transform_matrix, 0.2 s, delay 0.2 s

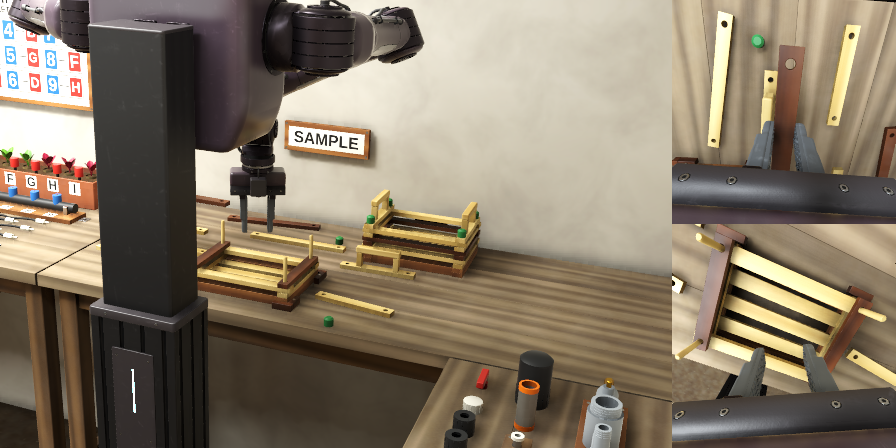R 278 -9 933, 1 0 -100, 48 -88 0, 41. L 405 281 933, 1 0 -100, 100 -2 1, 21. Base. Camera -1244 -744 1535, 89 33 -33, 36 -93 4
right matrix: 0.880 0.475 0.010 0.278 0.475 -0.880 0.005 -0.009 0.011 0.000 -1.000 0.933; gripper: 0.041
left matrix: 0.015 1.000 0.006 0.405 1.000 -0.015 0.002 0.281 0.002 0.006 -1.000 0.933; gripper: 0.021
base: 0.000 0.000 0.000

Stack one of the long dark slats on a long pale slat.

right matrix: 0.488 0.873 0.001 0.272 0.873 -0.488 -0.006 -0.135 -0.005 0.004 -1.000 0.932
left matrix: 0.007 1.000 -0.003 0.340 1.000 -0.007 0.001 0.200 0.001 -0.003 -1.000 0.948; gripper: 0.001
